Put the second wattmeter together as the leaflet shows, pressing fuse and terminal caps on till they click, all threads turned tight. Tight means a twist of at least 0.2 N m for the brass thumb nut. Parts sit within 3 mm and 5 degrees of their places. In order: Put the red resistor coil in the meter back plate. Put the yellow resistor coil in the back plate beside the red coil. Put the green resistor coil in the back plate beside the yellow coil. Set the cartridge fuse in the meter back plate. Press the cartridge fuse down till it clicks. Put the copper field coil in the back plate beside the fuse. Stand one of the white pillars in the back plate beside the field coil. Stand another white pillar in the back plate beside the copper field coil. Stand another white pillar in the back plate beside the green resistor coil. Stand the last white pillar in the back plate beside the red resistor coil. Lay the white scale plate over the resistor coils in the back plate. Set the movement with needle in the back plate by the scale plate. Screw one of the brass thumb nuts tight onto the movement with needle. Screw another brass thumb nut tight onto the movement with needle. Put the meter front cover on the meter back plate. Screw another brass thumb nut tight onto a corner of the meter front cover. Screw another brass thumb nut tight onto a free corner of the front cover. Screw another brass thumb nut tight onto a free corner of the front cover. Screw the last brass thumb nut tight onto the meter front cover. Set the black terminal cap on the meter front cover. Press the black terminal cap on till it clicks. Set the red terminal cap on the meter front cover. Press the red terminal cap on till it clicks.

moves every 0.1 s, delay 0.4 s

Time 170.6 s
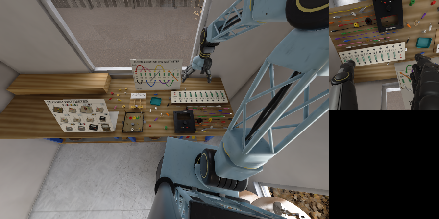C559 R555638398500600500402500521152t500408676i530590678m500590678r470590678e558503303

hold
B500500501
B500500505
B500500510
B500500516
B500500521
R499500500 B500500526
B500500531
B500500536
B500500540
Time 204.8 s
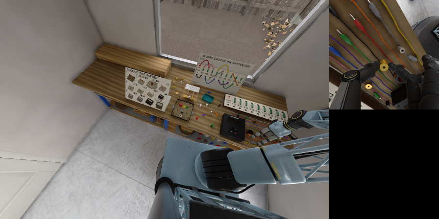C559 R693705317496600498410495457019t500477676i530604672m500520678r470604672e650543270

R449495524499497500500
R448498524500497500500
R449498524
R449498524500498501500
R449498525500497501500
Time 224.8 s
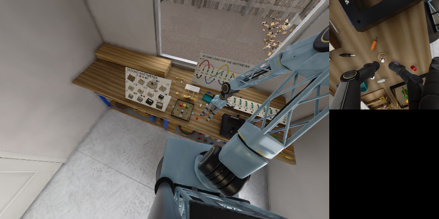C559 R603703370496600497424495436023t500476676i530623658m500522678r470625657e613531321

R500508500
R500515499
R500520499
R500517500
R500510500
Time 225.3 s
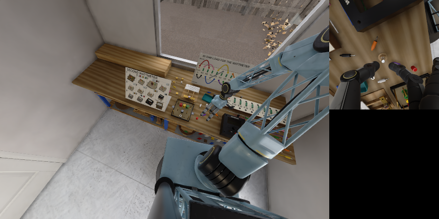C559 R603703370496600497424495435023t500476676i530625657m500522678r470625657e613531322

R500504500
hold
Rt500502500m500498500
Rt500505500m500495500
Rm500495500
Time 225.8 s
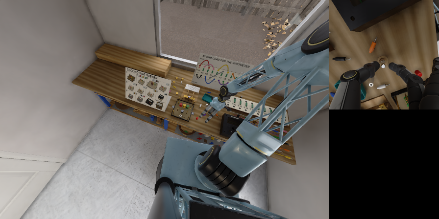C560 R603711370496600497424495435023t500476676i530625657m500522678r470625657e614536327

Rt500505500m500495500
Rt500505500m500495500
Rt500505500m500495500
Rt500505500m500495500
Rt500502499m500496498r500500501
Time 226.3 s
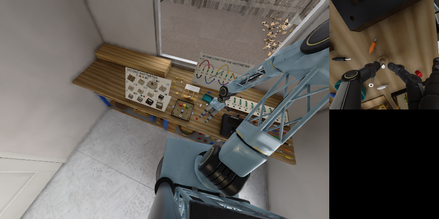C559 R603711370496600497424495435015t500480676i530625657m500518678r470625657e613536327

Rt500506497i500495505m500488495r500495504
Rt500511495i500493506m500481491r500493506
Rt500513494i500493506m500480491r500490509
Ri500492506m500480491r500493505
Rt500513495i500492506r500495504
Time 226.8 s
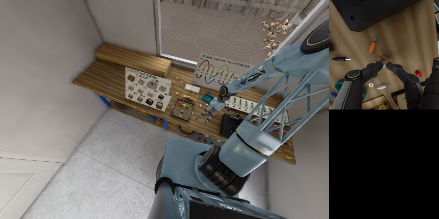C559 R603711370496600497424495435009t500483676i530625657m500515678r470625656e613536327

Ri500492506r500494504
Ri500492505r500493504
R500498500i500492505r500495503
R500490500i500493504r500495503
R497480499500501500500i500492504r500494503
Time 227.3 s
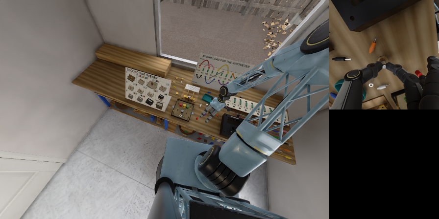C559 R603711370496600497424495435006t500484675i530613666m500514678r470611668e613536327

R486471498500502500500
R473468497500503500500i500494503
R460474496500504500500i500494502r500496502
R451483495499505500500
R447491495499505500500
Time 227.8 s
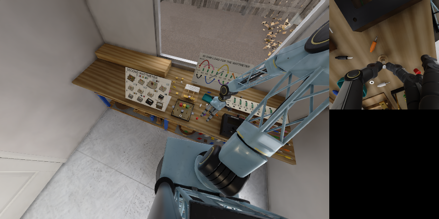C559 R602705370496600497423495436006t500484675i530601673m500514678r470602673e611530322

R447495495500506501500
R447497494500506501500
R447497494500506501500
R446498494499505500500
R447499494500505500500e459495510
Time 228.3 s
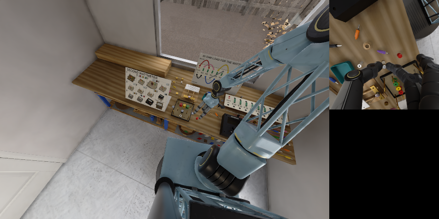C559 R577695368496600497417495444006t500484675i530594676m500514678r470597676e594521323

R448502494500506501500e459498511
R449506495500506501500e461502513
R457514495499504500500
R466521496500503500500
R479522498
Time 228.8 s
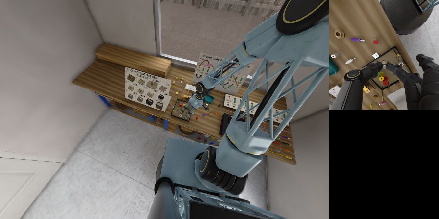C559 R552694365496600498413496452006t500484675i530594676m500514678r470597676e573519328

R491517499500501501500
R498509500
R501503500
hold
hold
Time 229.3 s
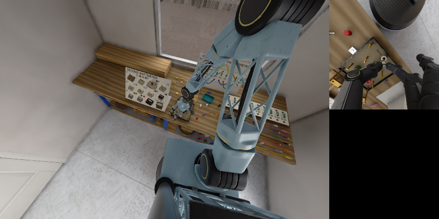C559 R534703364496600498410495458006t500484675i530594676m500514678r470597676e558524338

hold
R500501500
R501503500500500502500
R501504501499500503500
R502505501499500503500
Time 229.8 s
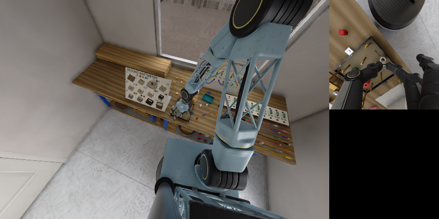C559 R534704364495600498409495458006t500484675i530594676m500514678r470597676e558525339

R501505501499500503500
R501505500
R501505500
R500505500
R499505500
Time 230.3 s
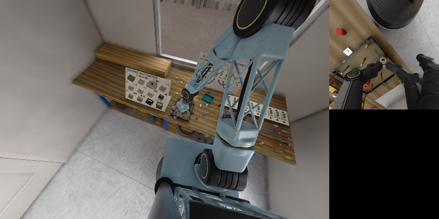C559 R534706364492600497410491458006t500484675i530594676m500514678r470597676e564527341

R500505500
R500505499
R500506499
R500499500
hold
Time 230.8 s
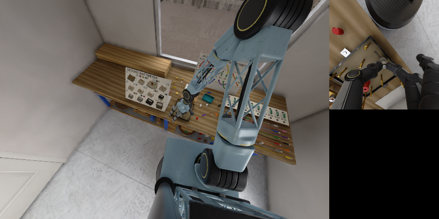C559 R534708364490599496410490458006t500484675i530594676m500514678r470597676e564529343

hold
hold
hold
hold
Rt500508497m500487495r500499500
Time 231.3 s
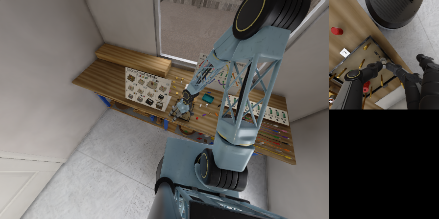C559 R534709364491599496410490458006t500484675i530594676m500514678r470597676e564529343

R500499500t500502499m500497499r500499500
R500498500t500499500m500501500r500501500
Rr500501500
R500498499t500499500
R500497499m500500499
R500494499501500497500t500496500i500504498m500504500r500503498
R499491499502500495500t500496500m500505500
R497489499503500493500i500505498r500505498
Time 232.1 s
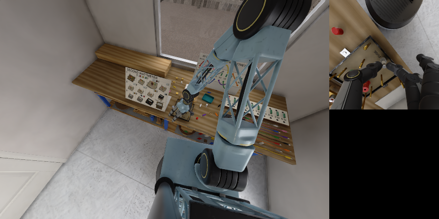C559 R534708364491599496410490458010t500482676i530594676m500516678r470597676e564529343

R498489500503500493500i500515492m500502500r500514492
R499493500i500519489r500516490
R500497500r500513491
Ri500512492r500511491
Ri500509493r500510492
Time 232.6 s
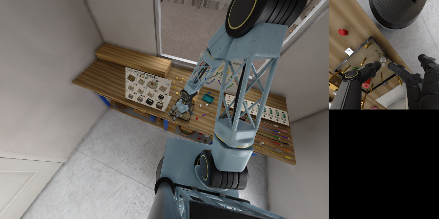C559 R534704364499600500409499458019t500478676i530601673m500520678r470604672e551524338

Ri500507494
hold
R500500500r500501499
hold
Rt500502500m500498500
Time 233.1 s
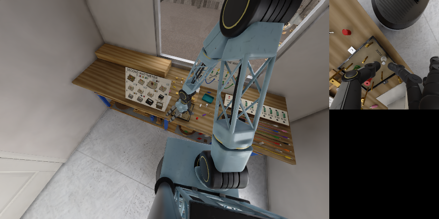C559 R534703364500600500409500458019t500478676i530622659m500520678r470623658e550523337

Rt500505500m500495500
R500500500t500505500i500501500r500502498
Rt500505500m500495500
Rt500505500m500495500
Rt500505500m500495500
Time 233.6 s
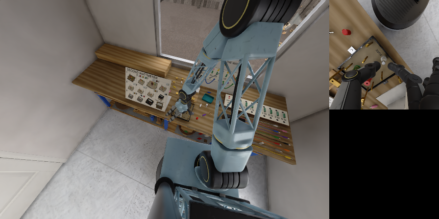C559 R534703364500600500409500458016t500480676i530624657m500519678r470622659e550523337

Rt500505500m500495500
Rt500505500m500495500
Rt500501500m500499500
Rt500508497i500497503m500488495r500501499
Rt500518491i500493506m500472485r500498502
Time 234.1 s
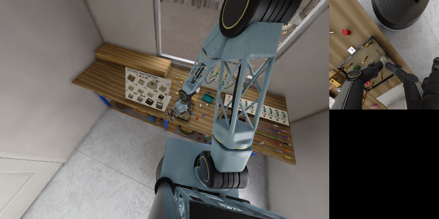C559 R534703364500600500409500458001t500487676i530625657m500511678r470622660e550523337

Rt500528484i500493506m500460473r500495504
Rt500523487i500492506m500466479r500489508
Rt500516492i500492506m500475486r500491507
Rt500509495i500492506m500484492r500492506
Rt500503497i500492505m500493496r500492505
Rt500498499i500492505m500500499r500492505
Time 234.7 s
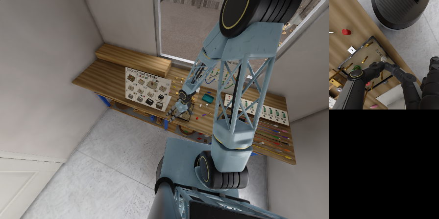C559 R534703364500600500409500458000t500491675i530619662m500507677r470618663e550523337

R500501500i500492505r500499500
R500506500i500495502m500500499
R500511500i500499500m500499500r500504497
R500511500t500505498i500505497m500492497
R500509500t500497501i500522484m500506502r500518486
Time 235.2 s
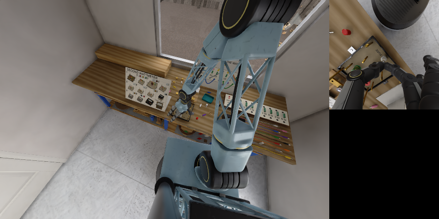C559 R534703364500600500409500458000t500488675i530605671m500509677r470604672e550523337

R501508500t500499501m500506502r500517487
R500508500
R499508499t500499502
R499508499
R499507500t500499502
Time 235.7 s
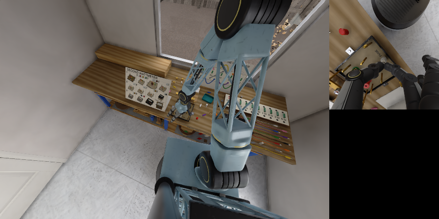C559 R534707364500600500409500458000t500488674i530615664m500510677r470616664e547526340

R499509500t500499502
R499509499t500499502
R499509499t500499501i500500501m500492497r500499501
R498510499t500499501i500499501m500491497r500497503
Ri500496504r500495504
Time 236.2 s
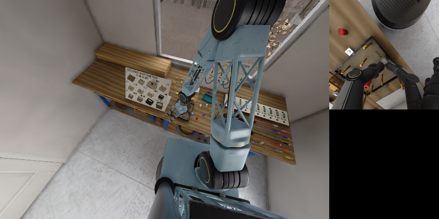C559 R534708364500600500409500458002t500490673i530624657m500515678r470624657e546527341

Ri500494505
Ri500495504r500498502
R500499500500500500500i500496503r500498502
R499491500499500501500r500497502
R498485499i500499501r500498501
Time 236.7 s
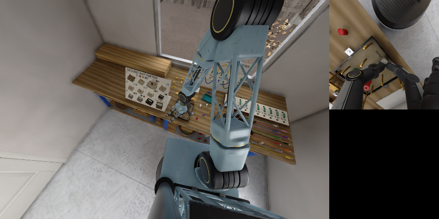C559 R534708364500600501409501458001t500490672i530622659m500514678r470621660e545527341

R500487500t500498501i500501500m500500499r500502498
Rt500493501i500504497m500507500r500506495
R499500500t500489501i500506495m500511501r500507495
Rt500490501
Ri500505496
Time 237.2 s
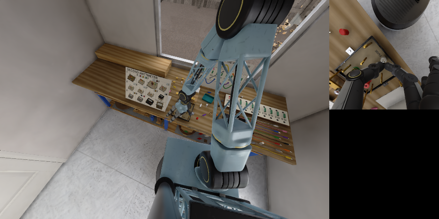C560 R533704364500600500409500458000t500488674i530618662m500509677r470617663e550523337

R500501500
R500507500499500501500
R501513500498500503500
R501516501498500504500
R501514501499500503500
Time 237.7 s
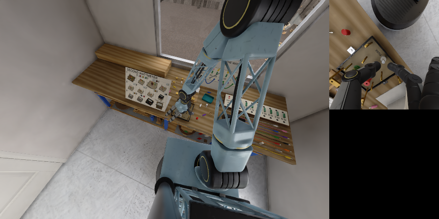C559 R534703364500600500409500458019t500478676i530624658m500520678r470624657e550523337

R500509499
R500503499500500501500
hold
Rt500501500m500499500
Rt500505500m500496500
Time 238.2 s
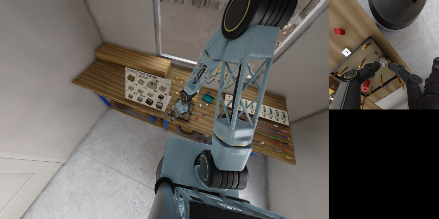C559 R534710364496600497409495458020t500477676i530625657m500520678r470625657e555529344

hold
R500500500t500505500m500496500
Rt500499500m500496500
Rt500499500m500496501
Rm500496501
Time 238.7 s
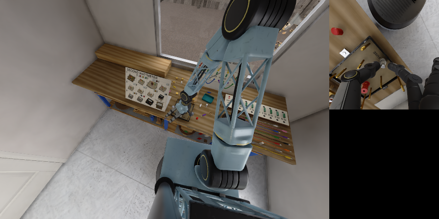C559 R534710364495600497409494458015t500480676i530625657m500518678r470625657e556529344

Rm500495500
Rm500494500
Rt500503499i500499501m500496498
Rt500507498i500495504m500491496r500496504
Rt500510496i500493506m500487493r500493506
Rt500510496i500493506m500486493r500493506
Rt500510496i500492506m500485493r500492506
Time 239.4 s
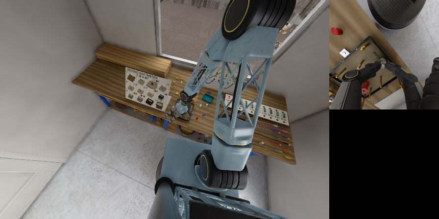C559 R534710364495600497409494458009t500479676i530625657m500512679r470625657e556529344

R500499500i500492506r500492506
Ri500492506r500492506
Ri500492505r500492505
Ri500492505r500492505
Ri500492505r500493504
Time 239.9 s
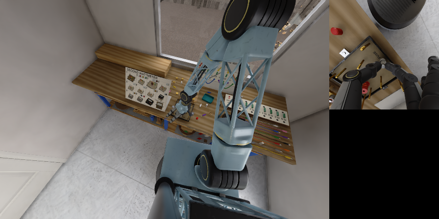C559 R534710364495600497409494458007t500481675i530614665m500511678r470614665e556529344

Ri500492504r500493504
hold
Ri500496502r500495502
Ri500495502
Rr500497501
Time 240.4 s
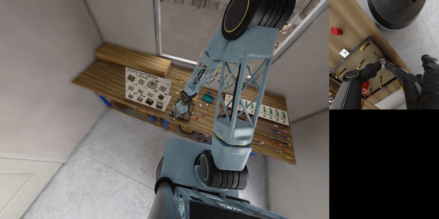C559 R534710364495600497409494458007t500481675i530602673m500511678r470603673e556529344

Rr500496502
R500498500
hold
R501498500
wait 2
R500498500
Rt500505498m500492497
R500497500t500501500m500500501
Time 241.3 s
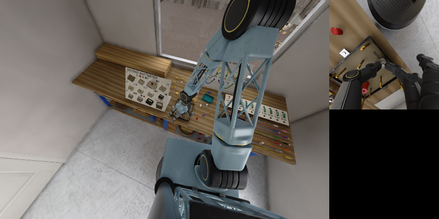C559 R534710364495600497409494458007t500481675i530595676m500511678r470595677e556529343

Rt500499500m500501500
R500497500
R500496500t500499500m500500499
R500493500t500499499m500501499
R500488499t500495499i500502499m500505499r500502499
R500483499t500495500i500515492m500508500r500516491
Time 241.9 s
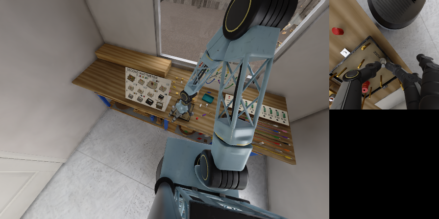C559 R534709364495600497409494458010t500479676i530595676m500513679r470595677e556528343

R500485500t500497500i500517491r500520488
Rt500500501i500516490r500520488
R500499500t500502500i500515489m500501500r500514490
Ri500513490r500510492
Ri500509493r500506495
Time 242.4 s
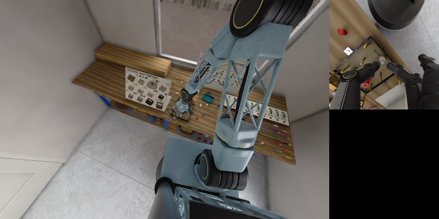C559 R534703364495600498409494458021t500475675i530606670m500519678r470607670e559524338

Rt500501500i500505496r500505496
Rr500505496
R500500501r500504496
Ri500501499
Rr500503497
